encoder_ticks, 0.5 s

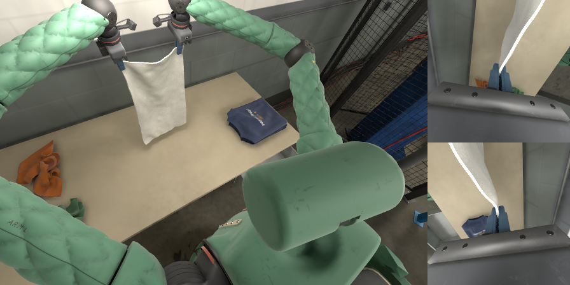R joints 103 38 -79 96 90 -101 -33, 834 -155 1351, 22 0 -97, 97 0 22, 3. L joints 115 34 -96 95 102 -86 -30, 833 89 1351, 22 -8 -97, -98 0 -22, 3. Torso joints 750. Base. Camera 113 201 1828, 43 -38 -82, -56 -83 9
3216,2482,1150,3137,3075,902,1676,3,3355,2439,955,3124,3205,1069,1704,3,750,0,0,2048

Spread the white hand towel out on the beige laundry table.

3212,2458,1132,3070,3043,930,1629,1,3346,2404,937,3058,3165,1071,1674,0,749,0,0,2048
